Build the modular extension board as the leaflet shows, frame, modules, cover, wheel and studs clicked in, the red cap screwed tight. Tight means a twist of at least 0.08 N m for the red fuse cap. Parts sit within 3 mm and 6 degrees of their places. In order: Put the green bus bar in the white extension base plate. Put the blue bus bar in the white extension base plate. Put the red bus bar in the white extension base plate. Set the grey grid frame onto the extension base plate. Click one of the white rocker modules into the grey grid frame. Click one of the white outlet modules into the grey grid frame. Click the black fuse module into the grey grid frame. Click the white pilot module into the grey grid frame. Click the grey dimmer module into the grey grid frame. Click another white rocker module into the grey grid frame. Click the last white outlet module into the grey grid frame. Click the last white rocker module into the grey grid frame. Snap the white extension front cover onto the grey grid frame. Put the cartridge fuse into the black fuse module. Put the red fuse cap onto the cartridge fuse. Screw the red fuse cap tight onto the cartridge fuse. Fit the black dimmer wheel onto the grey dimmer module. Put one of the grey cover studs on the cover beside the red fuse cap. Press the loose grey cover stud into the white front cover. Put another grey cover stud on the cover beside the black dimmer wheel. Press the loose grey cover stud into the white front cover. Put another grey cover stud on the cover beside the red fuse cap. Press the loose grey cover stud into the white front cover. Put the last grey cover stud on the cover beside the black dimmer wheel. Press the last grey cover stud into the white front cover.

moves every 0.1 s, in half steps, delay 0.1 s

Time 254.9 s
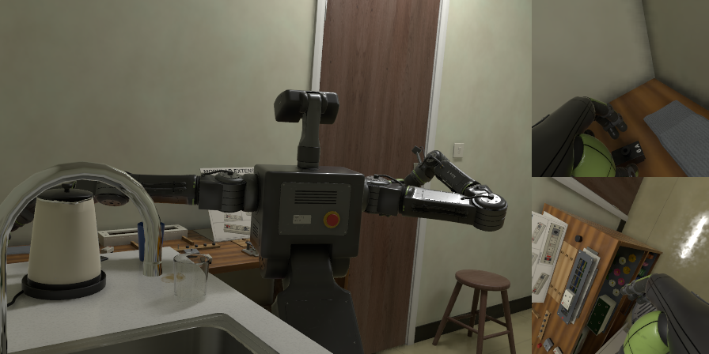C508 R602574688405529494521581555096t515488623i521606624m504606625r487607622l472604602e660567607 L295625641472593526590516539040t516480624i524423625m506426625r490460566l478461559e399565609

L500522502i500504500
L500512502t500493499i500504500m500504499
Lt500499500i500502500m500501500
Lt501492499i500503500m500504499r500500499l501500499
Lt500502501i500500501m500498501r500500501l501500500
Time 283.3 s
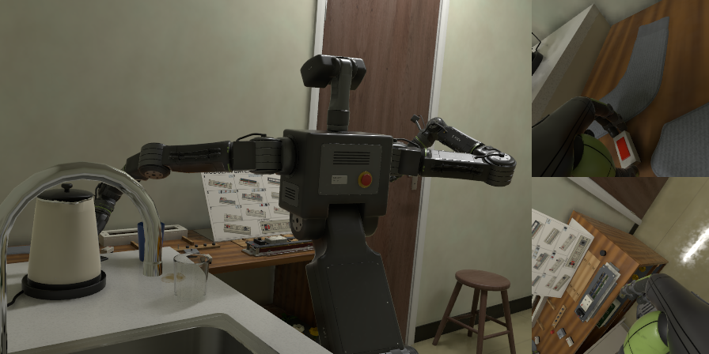C508 R610548715407529477511581558096t515488623i521606624m504606625r487607622l472604602e681540645 L365628650499600500532501595043t515483624i523424625m506424625r490460566l479461560e423547628

Lt501486497i500506499m500506498r500500499l500500499
Lt502471492i499513497m499512496r500500497l501500497
Lt504460486i498519495m499518493
L500492500t503463487m499518494r500500497
L500470500t504462486i498521494m500520493r500500497l501499497
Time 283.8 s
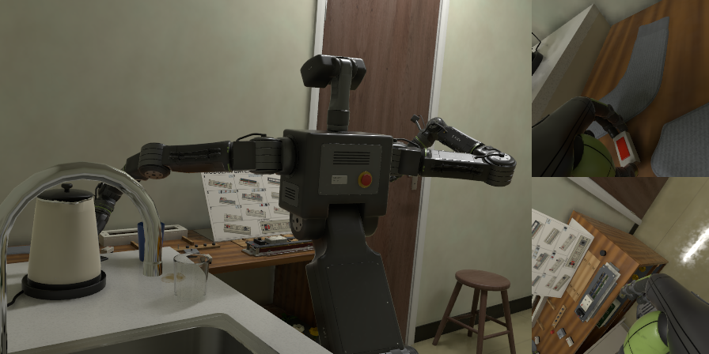C508 R610548715407529477511581558096t515488623i521606624m504606625r487607622l472604602e681540645 L365628650499600500532501595039t515480624i523426625m506426625r490460563l479461557e423547628

L502446500
L509420502500504500500r500500497
L521410506500508500500r500499497l500500498
Re500500502 L552436519500522500500e496464448
L584470533500538500500r500499497l500500498e501476449
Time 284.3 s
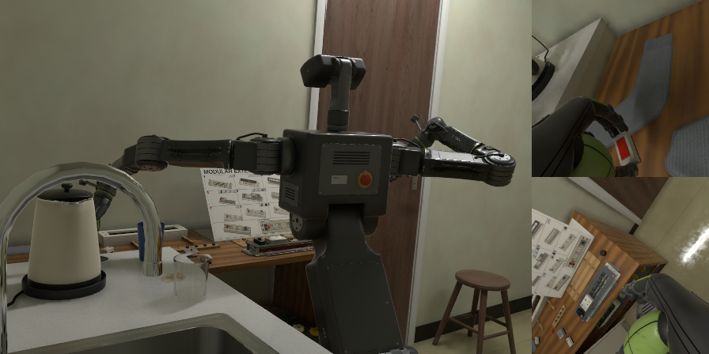C508 R610548715407529477511581558096t515488623i521606624m504606625r487607622l472604602e681540645 L366614651499600500535500594038t515480624i524426625m507426625r490460560l479460554e422540620

L608490543498548500500
L617496547500552500500
L619500549500554498500t504462486r499499499l500499499
L621500551500554498500
Re500500502 L621500551500554498500e499494516
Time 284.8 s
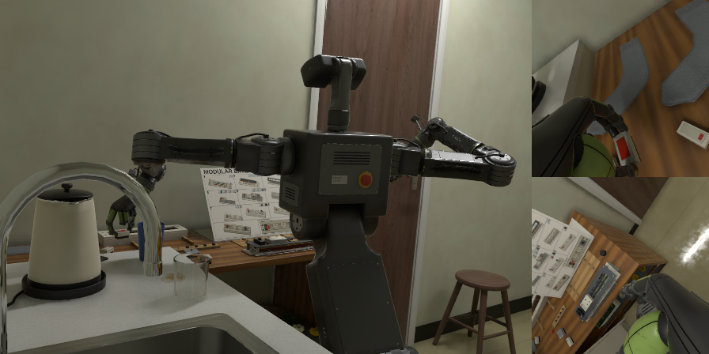C508 R610548715407529477511581558096t515488623i521606624m504606625r487607622l472604602e681540645 L394610663499600500571501571038t515480624i524426625m507426625r490459557l479460552e422537610

L621500549500554498500r500498499l500499499e500492531
L619500549500554498500
L619500549500554500500
L619500551500554500500
L619500551500554498500e508496578
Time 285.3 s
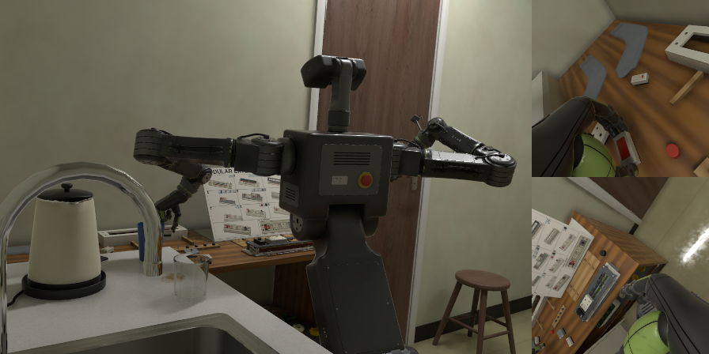C508 R610548715407529477511581558096t515488623i521606624m504606625r487607622l472604602e681540645 L426610676499600500596501527038t515480624i524426625m507426625r490457556l478458551e422536619

L619500549500554498500e514492587
L619500549500554498500e522494594
L619502547500552498500
L617500549500552500500
L617498549500554500500e545502597
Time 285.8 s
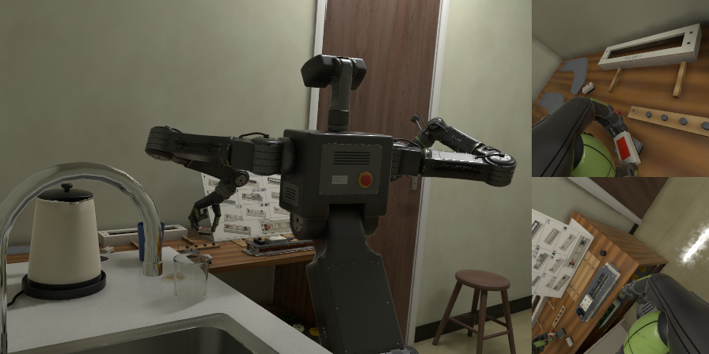C508 R610548715407529477511581558096t515488623i521606624m504606625r487607622l472604602e681540645 L458610690499600500598501478038t515480624i524426625m507426625r490457556l478458551e426535643

L619500547500554498500e552500594
L619500547500554498500e555498587
L617498547500554498500e562500580
L613504548502552500500e560506572
L608512543502550500500e561506564
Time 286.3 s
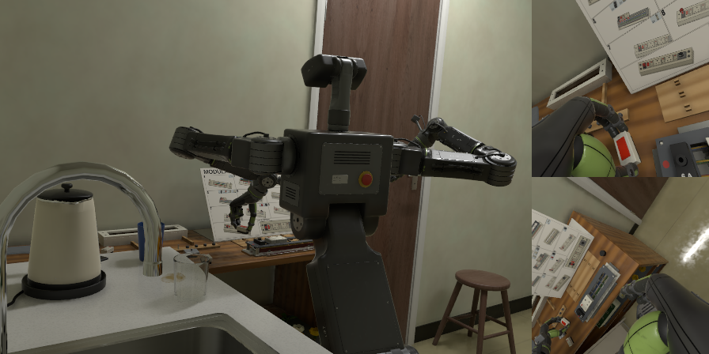C508 R610548715407529477511581558096t515488623i521606624m504606625r487607622l472604602e681540645 L490610704499600500575500434038t515480624i524426625m507426625r490457556l478458551e441536668

L577526530500536498500
L537542513500518498500
L507534503
L498514498
hold
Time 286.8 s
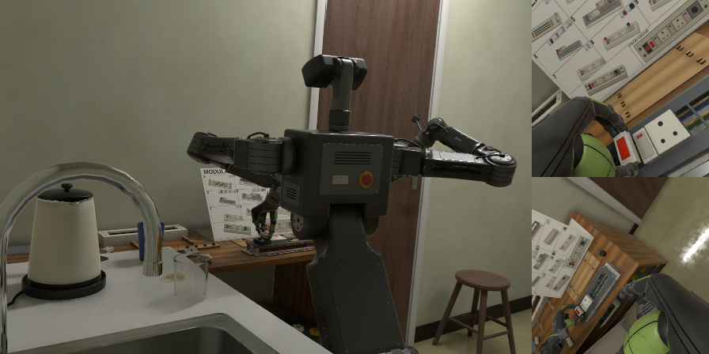C508 R610548715407529477511581558096t515488623i521606624m504606625r487607622l472604602e681540645 L507618711499600500554500416038t515480624i524426625m507426625r490457556l478458551e451541678

hold
hold
hold
hold
L495500497
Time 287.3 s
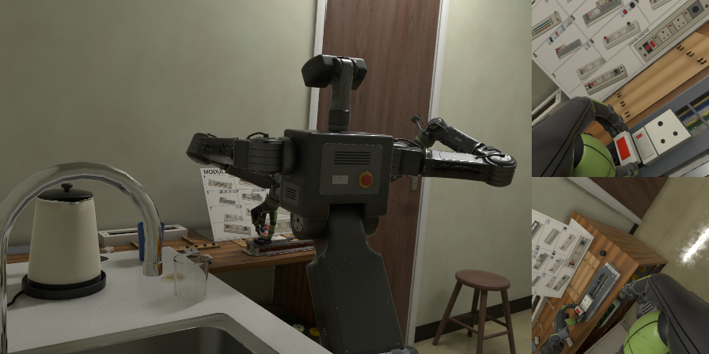C508 R610548715407529477511581558096t515488623i521606624m504606625r487607622l472604602e681540645 L507618711500600500554500416038t515480624i524426625m507426625r490457556l478458551e451541678

hold
hold
hold
L499500496502500498500t505462486m498520494
L499502496503500495500
L499504496
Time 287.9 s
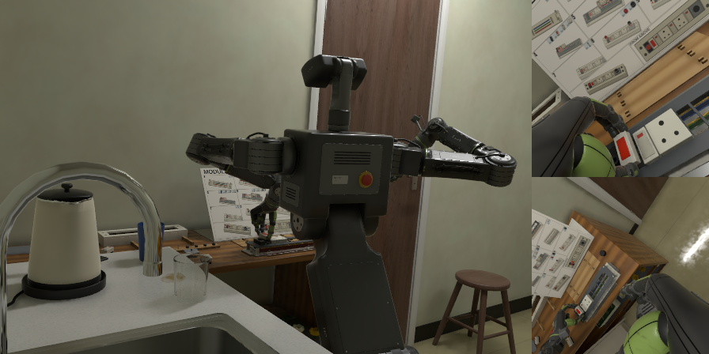C508 R610548715407529477511581558096t515488623i521606624m504606625r487607622l472604602e681540645 L507618711500600501554500416038t516480624i524426625m507426625r490457556l478458551e451541677

L499508496
L500516498
L500524498
L500532498
L500538498t503461486e507520505
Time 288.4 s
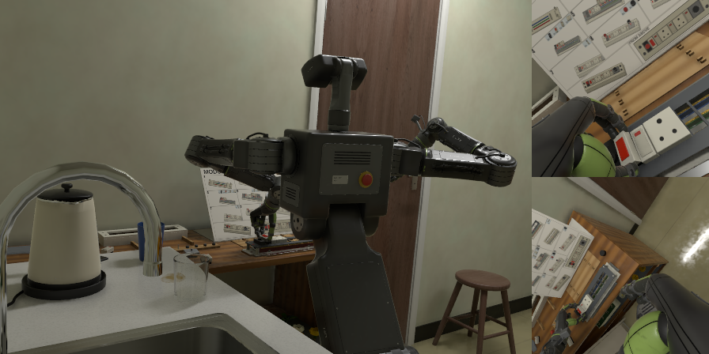C508 R610548715407529477511581558096t515488623i521606624m504606625r487607622l472604602e681540645 L507620711502600502555501416038t516480624i523427625m506427626r490457556l478458551e450543677

L498530500e507514505
Le505506503
hold
hold
L497508496t502470491i499515497m500514496
